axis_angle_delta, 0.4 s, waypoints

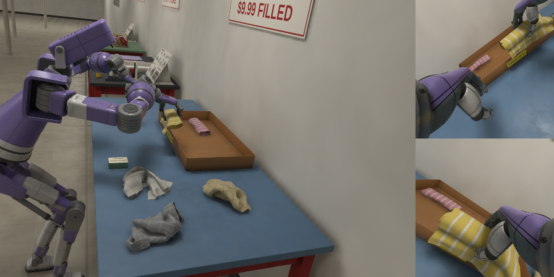R 608 -30 163, 26 3 -97, 97 0 26, 49, tips 16 15 124, 21 80 125, 4 78 125, -13 76 121. L 456 245 162, -1 -7 -100, -99 13 0, 39, tips 15 -20 124, 21 -74 125, 4 -74 125, -13 -74 122. Base. Camera 218 -1541 694, 34 86 -37, 94 -32 12

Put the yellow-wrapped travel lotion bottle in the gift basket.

right position: -0.1 0.0 0.1; rotation: 0.14 0.32 -0.94 0.2; gripper: 3.5; thumb: 0.0 1.9 -0.3; index: 0.0 -1.0 -0.1; middle: 0.1 -0.6 -0.1; ring: 0.0 -0.3 0.0
left position: -0.1 0.0 0.0; rotation: -0.02 0.01 -1.00 0.5; gripper: 3.8; thumb: 0.0 0.0 0.0; index: 0.0 0.2 0.0; middle: 0.0 0.2 0.0; ring: 0.0 0.2 0.0
base: 9.4 0.0 0.0
